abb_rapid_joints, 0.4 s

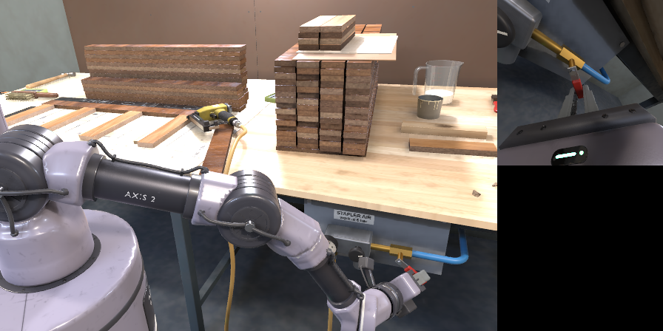R joints 20 99 50 113 61 -48, 759 -98 600, 91 32 -28, 40 -45 80, 16. Torso joints 17. Camera 154 -618 1259, 32 84 -43, 92 -39 -6
MoveAbsJ [20.2,99.4,50.0,112.7,60.7,-48.0], vmax, fine, tool0;
g_MoveTo 15.6;
Set_torso [17.1];

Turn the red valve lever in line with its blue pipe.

MoveAbsJ [19.8,103.6,46.0,118.0,69.5,-70.8], vmax, fine, tool0;
g_MoveTo 0.0;
